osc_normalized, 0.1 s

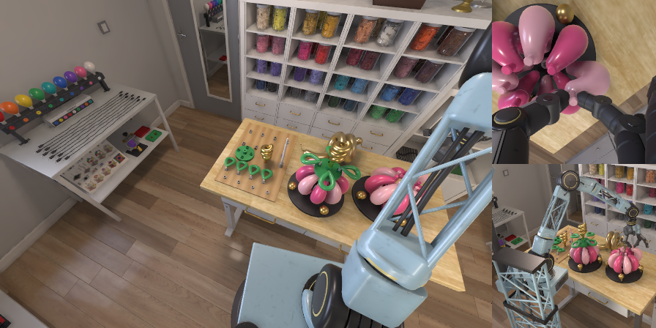R 605 -390 229, 5 -7 -100, 56 -82 8, 6, tips 0 -17 175, 30 103 173, 0 12 177, -30 94 176. Base. Camera 13 220 849, 59 14 -79, 22 -97 0

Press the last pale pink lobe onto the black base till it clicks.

[-0.007, 0.009, -0.008, 0.007, 0.002, 0.000, 1.00, 0.000, 0.000, 0.000, 0.000, 0.000, 0.000, 0.000, 0.000, 0.000, 0.000, 0.000, 0.000, 0.000, 0.000, 0.000]
